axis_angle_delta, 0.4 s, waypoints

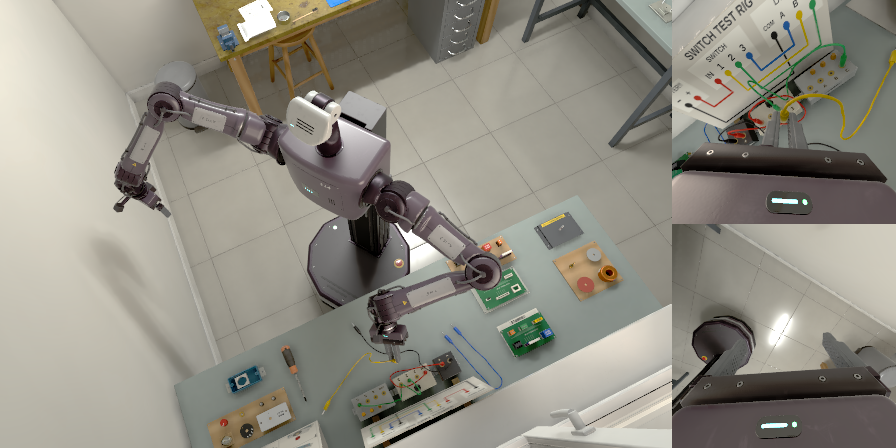R 403 -591 211, 0 0 -100, 0 -100 0, 110. L 399 419 153, 47 52 -72, 35 -85 -39, 11. Base. Camera 585 482 1729, -28 -28 -92, -54 84 -9

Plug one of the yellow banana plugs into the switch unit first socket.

right position: 0.0 0.0 0.0
left position: -2.4 4.9 0.4; rotation: -0.33 -0.52 0.79 31.1; gripper: 0.0
base: 0.0 0.0 0.0
